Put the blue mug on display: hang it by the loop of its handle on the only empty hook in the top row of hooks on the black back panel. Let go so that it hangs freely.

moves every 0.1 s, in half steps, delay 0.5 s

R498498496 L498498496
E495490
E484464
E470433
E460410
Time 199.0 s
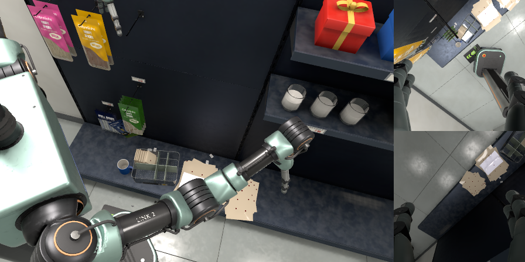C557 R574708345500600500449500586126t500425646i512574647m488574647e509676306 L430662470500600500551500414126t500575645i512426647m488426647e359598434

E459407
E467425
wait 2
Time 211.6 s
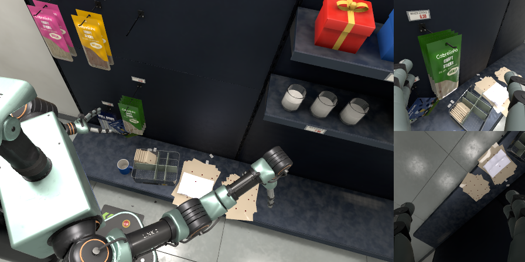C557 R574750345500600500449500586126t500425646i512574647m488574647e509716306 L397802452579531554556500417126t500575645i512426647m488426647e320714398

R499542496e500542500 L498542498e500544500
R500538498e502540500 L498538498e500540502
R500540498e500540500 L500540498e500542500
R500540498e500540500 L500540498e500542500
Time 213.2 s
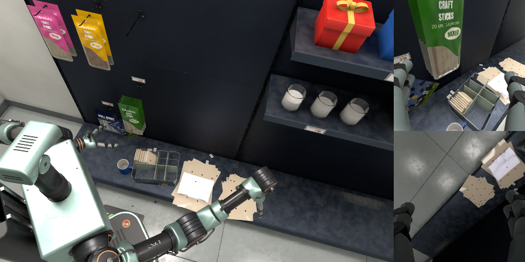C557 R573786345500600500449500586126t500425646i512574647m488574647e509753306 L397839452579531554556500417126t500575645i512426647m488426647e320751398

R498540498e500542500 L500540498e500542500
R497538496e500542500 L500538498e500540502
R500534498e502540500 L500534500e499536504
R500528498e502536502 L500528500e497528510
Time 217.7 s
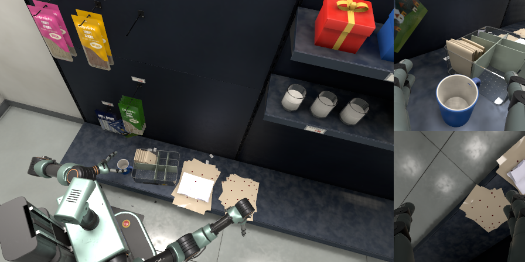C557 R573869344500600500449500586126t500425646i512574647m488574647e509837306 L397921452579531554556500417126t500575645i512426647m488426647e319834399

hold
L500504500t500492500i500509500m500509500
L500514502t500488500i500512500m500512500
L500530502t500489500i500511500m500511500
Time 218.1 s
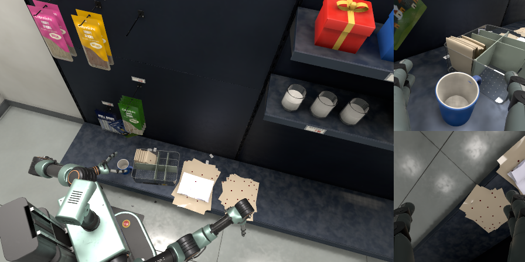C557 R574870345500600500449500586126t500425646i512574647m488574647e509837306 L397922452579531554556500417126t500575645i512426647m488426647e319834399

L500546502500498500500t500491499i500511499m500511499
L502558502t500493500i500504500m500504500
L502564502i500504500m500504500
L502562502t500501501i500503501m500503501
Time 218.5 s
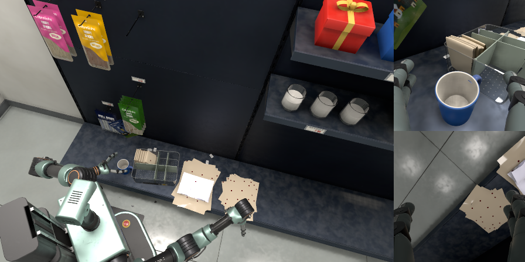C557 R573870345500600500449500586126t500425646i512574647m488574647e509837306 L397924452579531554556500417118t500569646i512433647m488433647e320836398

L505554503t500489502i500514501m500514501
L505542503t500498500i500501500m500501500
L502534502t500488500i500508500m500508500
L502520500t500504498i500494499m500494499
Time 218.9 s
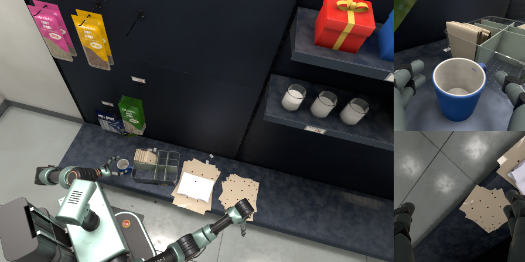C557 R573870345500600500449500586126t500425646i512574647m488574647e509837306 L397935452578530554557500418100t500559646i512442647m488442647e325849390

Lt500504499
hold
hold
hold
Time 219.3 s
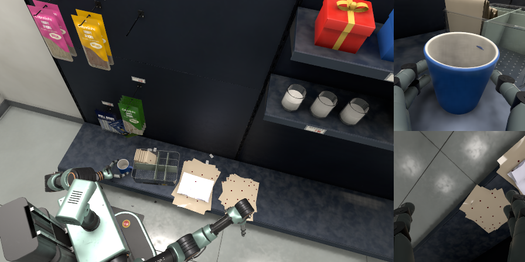C557 R574870345500600500449500586126t500425646i512574647m488574647e509837306 L398946453578531554557500418088t500553647i512448647m488448647e333858387

hold
hold
L500500500
hold
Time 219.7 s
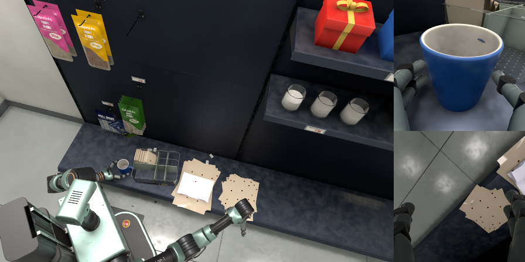C557 R574870345500600500449500586126t500425646i512574647m488574647e509837306 L398947453578531554557500418096t500557646i512444647m488444647e334859387

L500498500
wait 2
Lt500494500i500504500m500504500
Lt500493500i500505500m500505500
Li500505500m500505500
Lt500498500i500505500m500505500
Li500505500m500505500
Li500505500m500505500
Lt500498500i500505500m500505500
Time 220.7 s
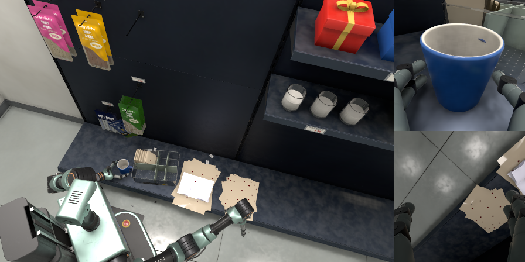C557 R573870345500600500449500586126t500425646i512574647m488574647e509837306 L398947453578531554557500418092t500555646i512446647m488446647e334859387

Lt500497500i500505500m500505500
Lt500496500i500505500m500505500
Lt500496500i500505500m500505500
L500498500t500496500i500499500m500505500
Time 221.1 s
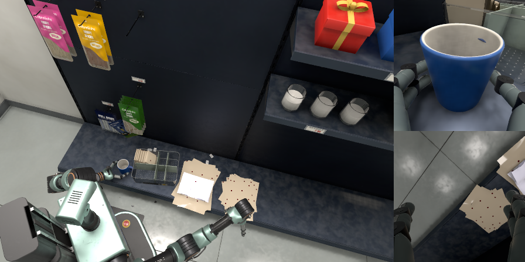C557 R573870345500600500449500586126t500425646i512574647m488574647e509837306 L398947453578531554557500418082t500551646i512452647m488452647e334859387

Lt500501500i500499500m500501500
Lt500488499i500510499m500510499
Lt500473496i500522497m500520497
L500496500t500462491i500530494m500529494
L498486500500500498500i500528495
L498474500501502496500t500461490i500531494m500531494
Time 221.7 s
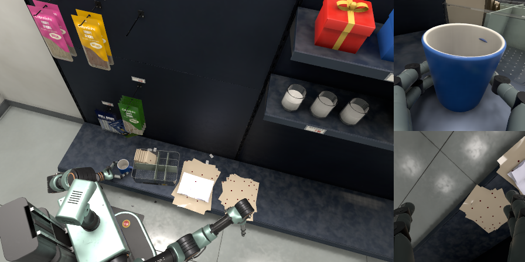C557 R573870345500600500449500586126t500425646i512574647m488574647e509837306 L398947453578531554557500418071t500546646i512458646m488459646e334859387

L498454498503502492500t500462490m500531493
L498438500504504489500
L498418500504506485500
L502406500505508481500
L512398498507510477500
L524396497508512475500
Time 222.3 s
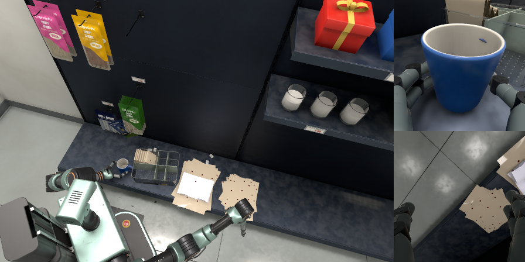C557 R573870345500600500449500586126t500425646i512574647m488574647e509837306 L398942453579528554557499418069t500545645i512458646m488459646e331856388

L538398494506512475500
L549406493506512473500
L563412491504514473500
L573418487502514473500
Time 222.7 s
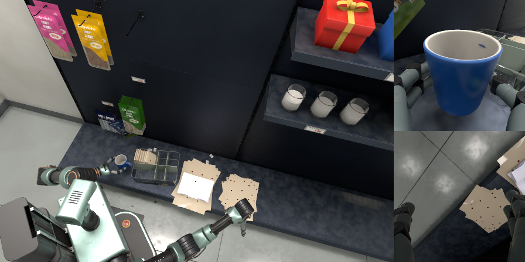C557 R573870345500600500449500586126t500425646i512574647m488574647e509837306 L399923453585516550551495414069t500545645i512458646m488459646e323844394

L579426484500512476500
L585430484501512478500
L588432483499512480500
L588434481499512482500
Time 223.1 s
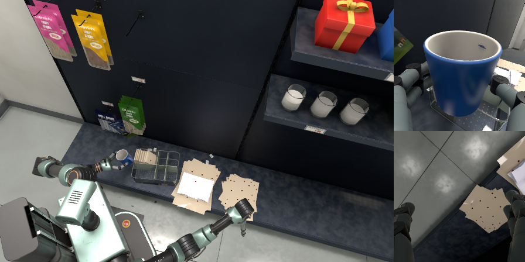C557 R573870345500600500449500586126t500425646i512574647m488574647e509837306 L410902452591498542541489410069t500545645i512458646m488459646e322836403

L586434479499512482500
L584434480500512484500
L584432480500512486500
L584430482500510486500
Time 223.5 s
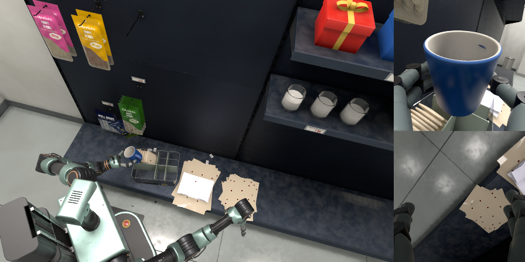C557 R573870345500600500449500586126t500425646i512574647m488574647e509837306 L428887449593483534531483406069t500545645i512458646m488459646e325839406

L580428482498510488500
L580422482498510488500
L574420483501508490500
L572416483501508490500
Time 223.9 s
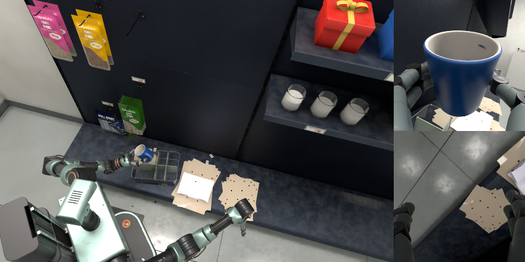C557 R573870345500600500449500586126t500425646i512574647m488574647e509838306 L447873444592471526520480404069t500545645i512458646m488459646e330846406

L569414486501508490500
L565412486501506490500
L559410489499504492500
L557404490499504492500
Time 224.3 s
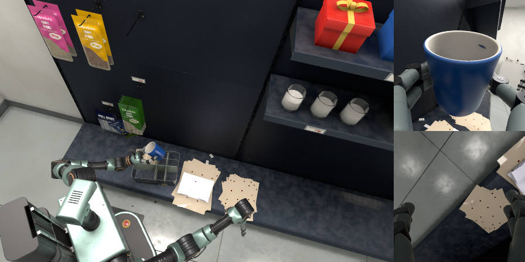C557 R574870345500600500449500586126t500425646i512574647m488574647e509838306 L464858441591463520512478403069t500545645i512458646m488459646e338855405

L551402492499504492500
L546398493499502492500
L538398496497502492500
L532400497497502492500
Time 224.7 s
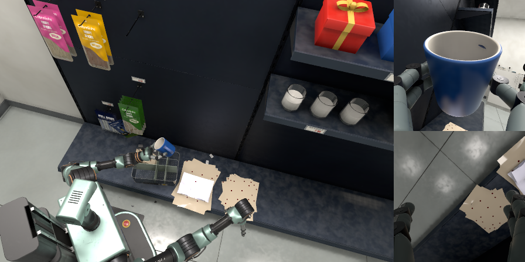C557 R574870345500600500449500586126t500425646i512574647m488574647e509838306 L478839438589457516506477403069t500545645i512458646m488459646e350864406

L526396500497500492500
L521392503495498495500e568500524
L513388504493496495500
L505388503495496493500
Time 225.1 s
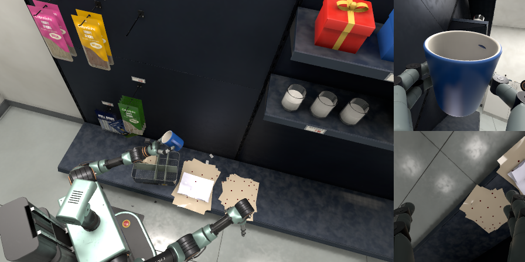C557 R574870345500600500449500586126t500425646i512574647m488574647e509838306 L488818437586452515503475403069t500545645i512458646m488459646e364869408

L499390506493494493500
L493386507491494493500
L483386509491492493500
L475388512491492493500
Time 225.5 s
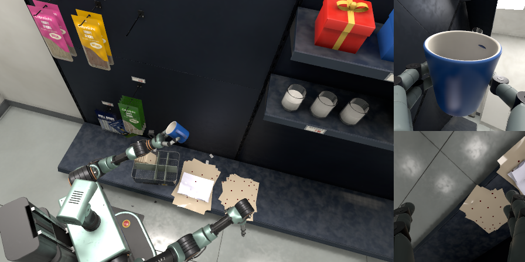C557 R574869345500600500449500586126t500425646i512574647m488574647e509837306 L493796438584449517503472404069t500545645i512458646m488459646e379869414

L468390513491490491500
L462396514489490492500
L456396515489488492500
L452400515489486492500
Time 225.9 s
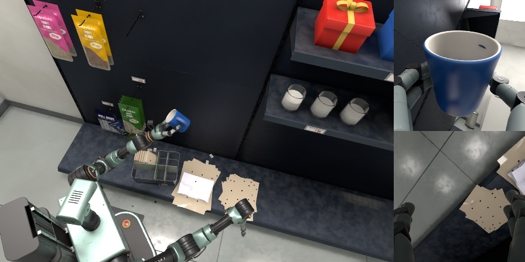C557 R574870345500600500449500586126t500425646i512574647m488574647e509838306 L492772440581446524506466406069t500545645i512458646m488459646e392863422

L446404516486486490500
L440406517486488490500
L434408520486486490500
L433414524487486492500
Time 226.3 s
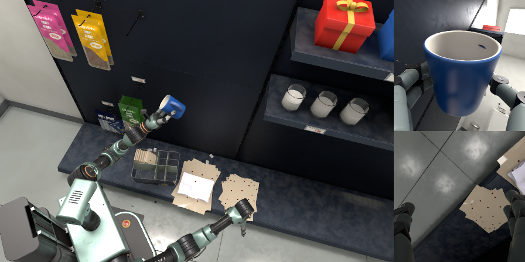C557 R574870345500600500449500586126t500425646i512574647m488574647e509838306 L484750444575444535510458410069t500545645i512458646m488459646e401851433

L429416527487486492500
L425418527487486492500
L423422529484486490500
L423426529485488492500
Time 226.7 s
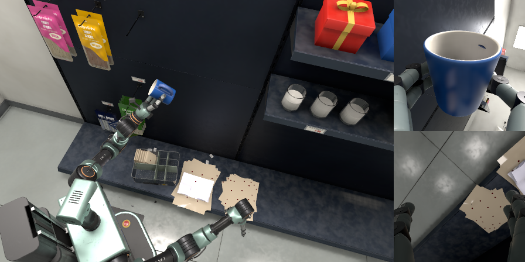C557 R574870345500600500449500586126t500425646i512574647m488574647e509838306 L472731448568443547516449416069t500545645i512458646m488459646e408836441

L425432529487488492500
L427436529489488492500
L437444523491490493500
L446456518491494495500
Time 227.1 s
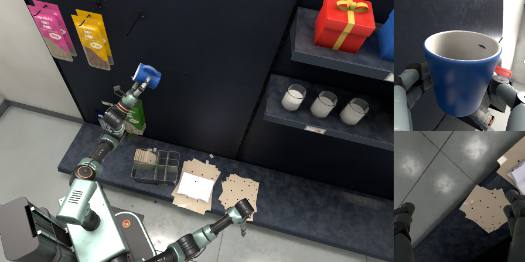C557 R574870345500600500449500586126t500425646i512574647m488574647e509838306 L456714455559445560521439424069t500545645i512458646m488459646e408818447

L459468512493494495500
L471476506495496497500
L486486500
L494492499500498498500
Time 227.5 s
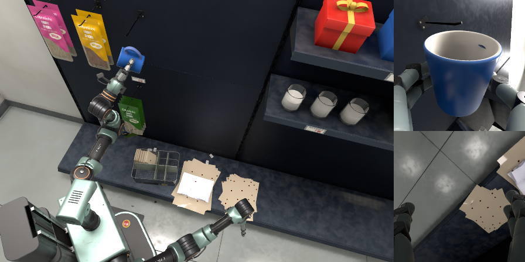C557 R574870345500600500449500586126t500425646i512574647m488574647e509838306 L441701462551448569523431431069t500545645i512458646m488459646e407804449

hold
hold
hold
hold
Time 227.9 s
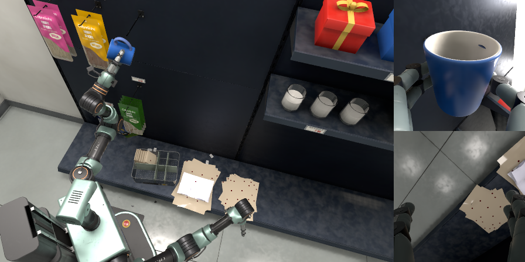C557 R574870345500600500449500586126t500425646i512574647m488574647e509838306 L434696464549450572523428435069t500545645i512458646m488459646e407799449

L497496496
L497496494
hold
hold
hold
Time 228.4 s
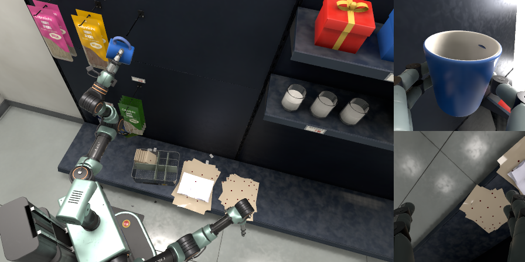C557 R574870345500600500449500586126t500425646i512574647m488574647e509838306 L434696464548450572523428435069t500545645i512458646m488459646e408799449

L501498508
L503500518500502500500
L505506532500504502500
L506512542503504504500
L507510547503506504500
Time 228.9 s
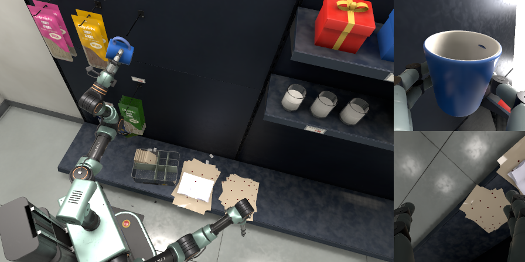C557 R574870345500600500449500586126t500425646i512574647m488574647e509838306 L434696464548450572523428435069t500545645i512458646m488459646e408799449

L507504549503508504500
L507504547503508504500
L507508546503506504500
L505504534501504504500
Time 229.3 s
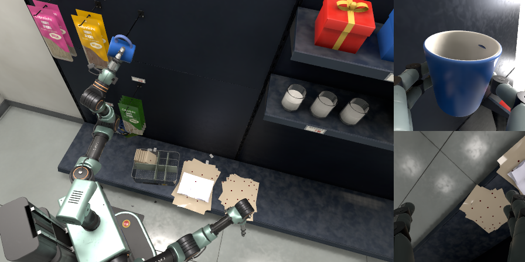C557 R574870345500600500449500586126t500425646i512574647m488574647e509838306 L435698471550450571523428434069t500545645i512458646m488459646e398802451

L506500525
L505498518
L504502516
L502504516502500500500
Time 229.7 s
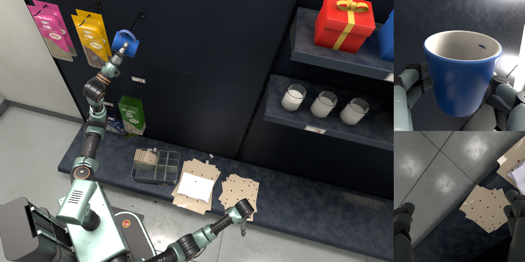C557 R573870345500600500449500586126t500425646i512574647m488574647e509838306 L437700482555451568521430432069t500545645i512458646m488459646e385804452

L502506514
L500506514
L501504510
L501500504
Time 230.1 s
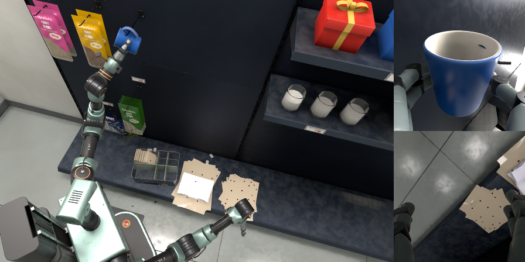C557 R574870345500600500449500586126t500425646i512574647m488574647e509838306 L438701487556452567522430432069t500545645i512458646m488459646e384805452

hold
hold
hold
L497498496t500480497i500516498m500516498
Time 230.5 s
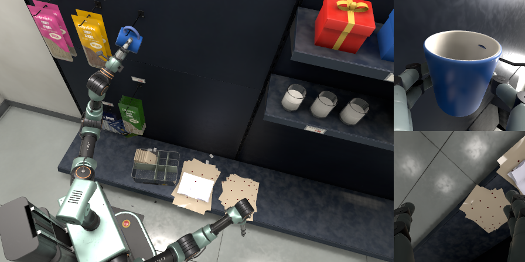C557 R573870345500600500449500586126t500425646i512574647m488574647e509838306 L439703491556451567522431431069t500545645i512458646m488459646e380806451

Lt500501500i500500501m500500501
Lt500501500i500499500m500499500
Lt500502500i500497500m500497500
Lt500503500i500497500m500497500
Lt500507500i500492500m500492500
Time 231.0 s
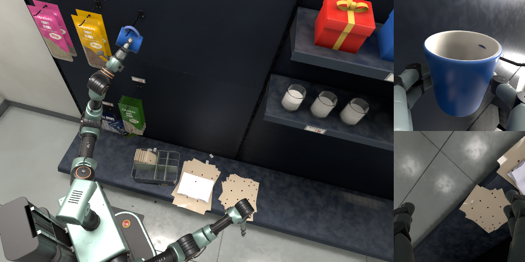C557 R574870345500600500449500586126t500425646i512574647m488574647e509838306 L439703491556451567522431431070t500545645i512458646m488459646e380806451

L500498498t500515500i500485500m500484500
Lt500521500i500478500m500478500
Lt500522500i500478500m500481501
Lt500514500i500484499m500486500
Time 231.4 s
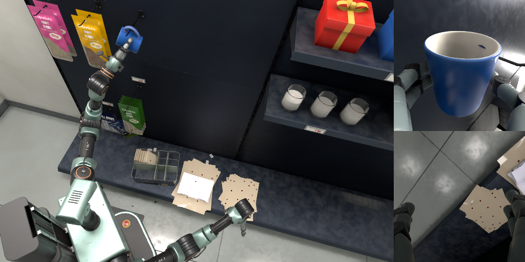C557 R574870345500600500449500586126t500425646i512574647m488574647e509838306 L439703491556451567522431431076t500548645i512455647m488456647e379806451

Lt500507500m500491499
hold
hold
Lm500499500
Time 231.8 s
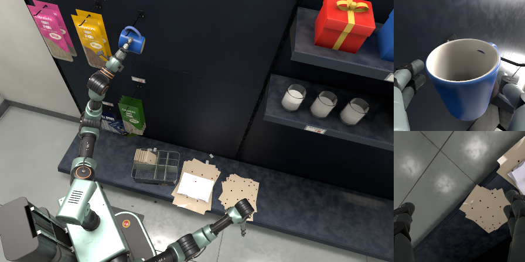C557 R574870345500600500449500586126t500425646i512574647m488574647e509838306 L439703491556451567522431431117t500568646i512434647m488435647e379806451

hold
hold
L501498496
L508500497498500500500
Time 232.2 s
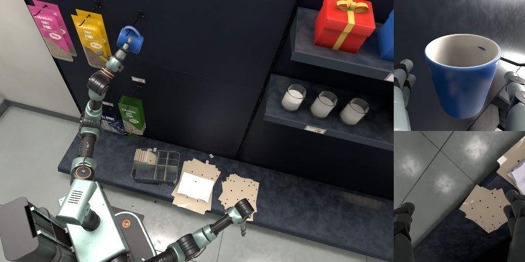C557 R573870345500600500449500586126t500425646i512574647m488574647e509838306 L439703491556451567522431431126t500575645i512426646m488426646e379806451

L511504494496500503500
L515506492496498503500
L514508488496498501500
L518512483496498499500
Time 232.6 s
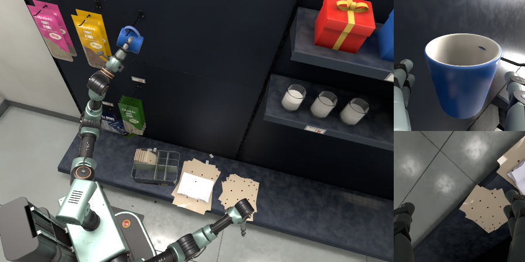C557 R573870345500600500449500586126t500425646i512574647m488574647e509838306 L439703491556451567522431431126t500576645i512426646m488426647e380806451

L517514477496498499500
L516516469496498501500
L517516461496500501500
L517514453496500499500
